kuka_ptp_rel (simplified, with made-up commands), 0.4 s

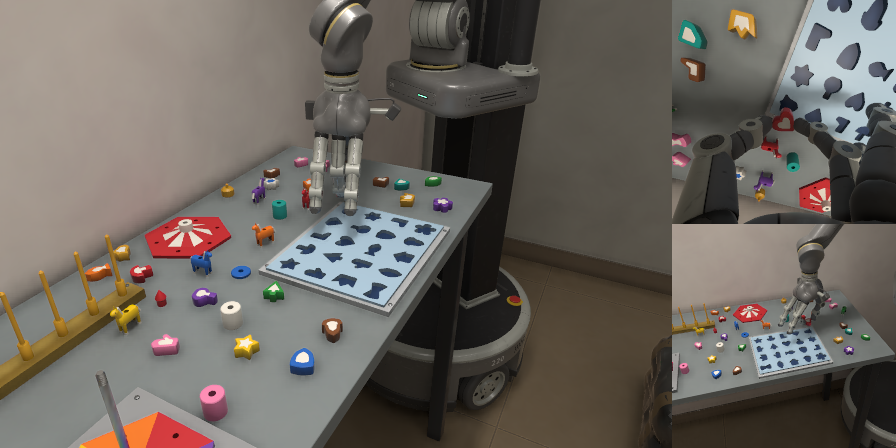R joints -25 27 9 113 -19 48 -26, 478 264 871, 0 -1 -100, 62 78 -1, 28, tips 0 -28 175, 30 111 168, 0 23 178, -30 111 168. Torso joints 705. Base. Camera 910 1042 1278, -41 -77 -49, -88 48 -2

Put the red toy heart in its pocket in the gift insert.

PTP_REL {A1 3.77, A2 4.45, A3 7.53, A4 -6.37, A5 -6.92, A6 3.82, A7 -28.54}
GRIP(13.5)
